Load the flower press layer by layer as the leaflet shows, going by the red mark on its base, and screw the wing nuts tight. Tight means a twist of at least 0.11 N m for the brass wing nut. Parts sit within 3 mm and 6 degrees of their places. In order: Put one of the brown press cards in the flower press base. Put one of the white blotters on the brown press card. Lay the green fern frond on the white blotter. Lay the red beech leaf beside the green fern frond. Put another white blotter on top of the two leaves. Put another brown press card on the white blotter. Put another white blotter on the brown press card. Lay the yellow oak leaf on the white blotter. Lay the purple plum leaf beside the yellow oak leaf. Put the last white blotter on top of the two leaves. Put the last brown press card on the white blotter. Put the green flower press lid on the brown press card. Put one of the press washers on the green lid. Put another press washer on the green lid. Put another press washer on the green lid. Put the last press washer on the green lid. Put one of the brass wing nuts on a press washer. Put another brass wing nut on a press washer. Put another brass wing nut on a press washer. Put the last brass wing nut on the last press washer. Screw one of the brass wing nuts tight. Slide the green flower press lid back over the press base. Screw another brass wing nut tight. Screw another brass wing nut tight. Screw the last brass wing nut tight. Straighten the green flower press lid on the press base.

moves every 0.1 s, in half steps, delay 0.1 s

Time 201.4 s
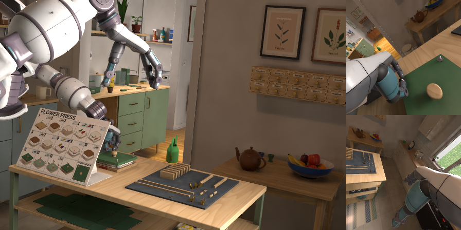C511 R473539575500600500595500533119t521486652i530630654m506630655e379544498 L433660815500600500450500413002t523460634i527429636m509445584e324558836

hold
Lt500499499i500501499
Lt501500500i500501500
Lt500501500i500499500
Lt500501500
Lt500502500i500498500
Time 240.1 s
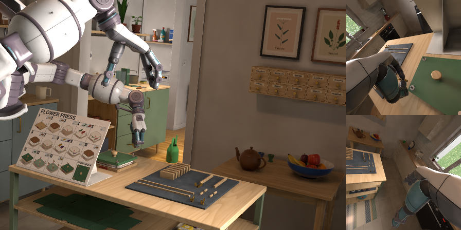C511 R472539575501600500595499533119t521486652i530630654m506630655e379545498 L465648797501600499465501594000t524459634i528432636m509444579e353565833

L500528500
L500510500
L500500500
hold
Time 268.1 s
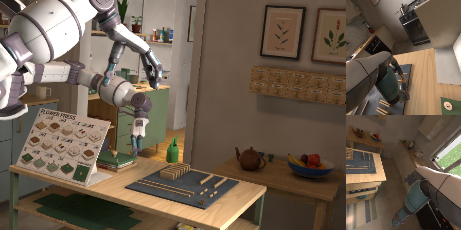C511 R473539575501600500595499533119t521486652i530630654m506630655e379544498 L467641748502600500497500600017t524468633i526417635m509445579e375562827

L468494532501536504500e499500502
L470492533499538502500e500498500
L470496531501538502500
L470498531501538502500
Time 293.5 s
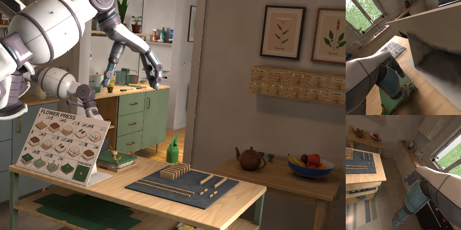C511 R473539575500600500595500533119t521486652i530630654m506630655e379545498 L415642784501600497430503571021t522472653i523415654m508446592e293559831

L500510500t500490498i501510498m500500498
L499516498501498502500t500500501i500499500m501500500
L499524498t500499500i500499500m500500501
L500518500502500501500t500503501i499493501
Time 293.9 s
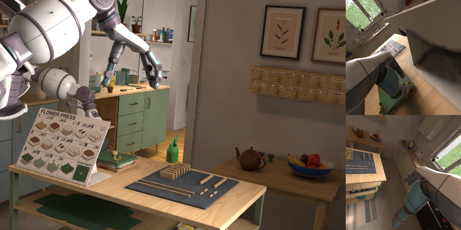C511 R473539575500600500595500533119t521486652i530630654m506630655e379545498 L414646784500600499429500570018t522469653i523416654m509446593e294559831

hold
hold
hold
hold
hold
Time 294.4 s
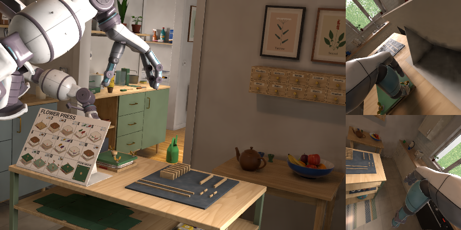C511 R472539575501600500595500533119t521486652i530630654m506630655e379545498 L414646784500600500429500570020t522470653i523414654m508446593e294559831

hold
L496516501
L491530502
L485524502
L480508503
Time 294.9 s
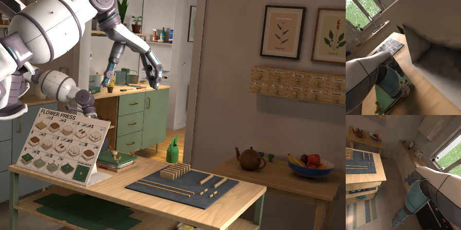C511 R473539575500600500595500533119t521486652i530630654m506630655e379545498 L413650784500600500429500570020t522470653i523414654m508446593e294559831

L480500503
L484500504
L490500505
L491500508
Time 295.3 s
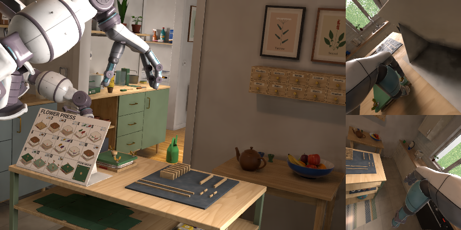C511 R472539575501600500595500533119t521486652i530630654m506630655e379545498 L410650785500600500429500570020t522470653i522412655m508446593e290559830

L491500510i500502500
L488502513
L490502514i500503500
L494500513
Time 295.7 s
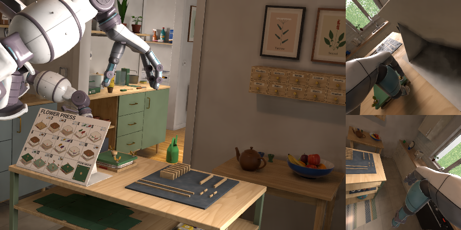C511 R473539575500600500595500533119t521486652i530630654m506630655e379545498 L407650787500600500429500570021t522470653i522412655m508446593e287560829

L499500512i500503500
L500500513i500503500
L503500511
L503500511
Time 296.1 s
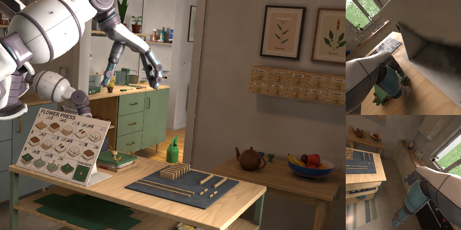C511 R473539575500600500595500533119t521486652i530630654m506630655e379545498 L407650790500600500429500570020t522470653i523414655m508446593e287560829

L503500511
L505502512
L509502511
L514500510
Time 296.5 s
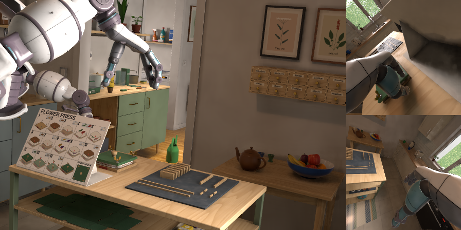C511 R472539575501600500595500533119t521486652i530630654m506630655e379545498 L408650792500600500429500570019t522470653i523415655m508446593e288560829

L518500509i499500499
L521500506
L523500500i499498499
L524500497i499497500
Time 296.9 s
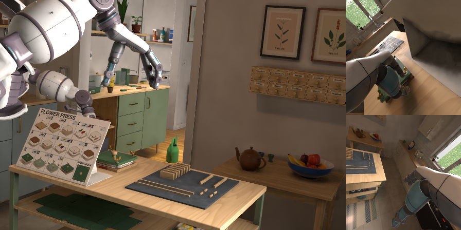C511 R473539575501600500595500533119t521486652i530630654m506630655e379545498 L412650794500600500429500570018t522470653i523417654m508446593e292559831

L523500492
L520500487i499496501
L517500486i499495501
L510500486
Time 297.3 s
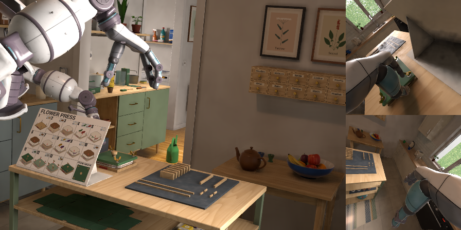C511 R473539575500600500595500533119t521486652i530630654m506630655e379545498 L416650792500600500429500570019t522470653i523416654m508446593e297559832

L506500487i499495501
L502500486
L500500487i499497501
L499500489
